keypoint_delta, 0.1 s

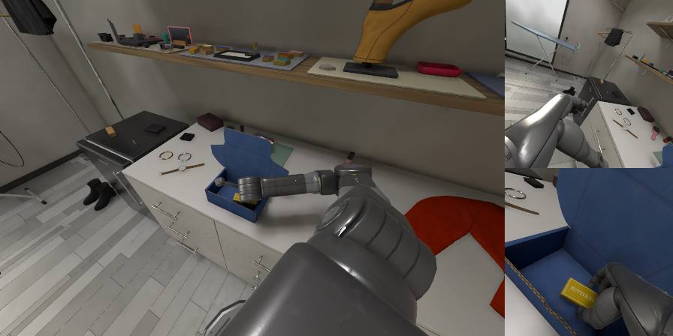R -20 585 431, -13 99 2, 20 1 98, 21, tips 15 21 124, 15 70 125, 6 45 63, -10 43 56, -22 41 51. L -447 302 92, 36 48 80, 92 -3 -39, 96, tips 15 12 123, 21 -106 124, 4 -106 125, -13 -107 122, -28 -104 102. Base. Head -46 43. Camera 1413, 1 69 73, 100 -2 0

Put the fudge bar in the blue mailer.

R499521500504500516497499486t501512498i502488497m500500500r500500500l501499501 L500500500 B500500500
